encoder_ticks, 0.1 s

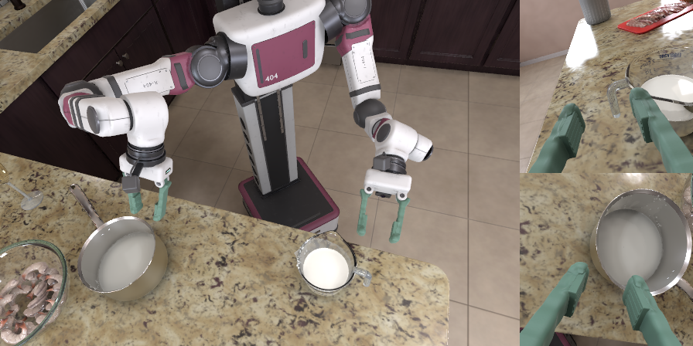R joints 26 99 107 -102 106 58, 364 -457 189, 23 -41 -88, -68 -71 15, 35. L joints 41 -3 83 -142 55 -32, 604 -63 120, 69 -67 -26, -70 -71 -1, 45. Torso joints 727. Camera 788 -326 739, -57 16 -81, 43 89 -13
2341,3171,3266,887,3258,2712,35,2512,2010,2993,431,2675,1683,45,727

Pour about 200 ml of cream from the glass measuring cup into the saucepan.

2341,3170,3266,887,3259,2712,35,2512,2010,2992,431,2674,1682,45,727
